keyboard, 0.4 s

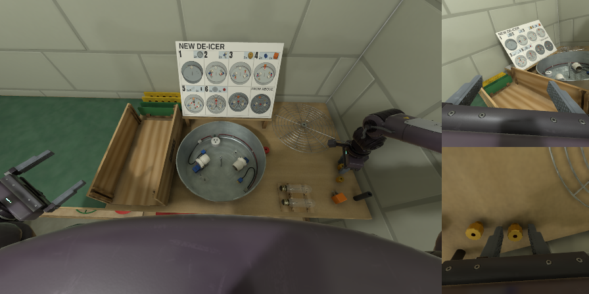R 529 661 296, 17 98 -6, 30 0 96, 41. L -426 414 176, 60 7 80, 74 35 -58, 110. Base. Camera 682, 0 86 51, 100 0 0

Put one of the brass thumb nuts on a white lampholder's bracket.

R> d1 s1 x40
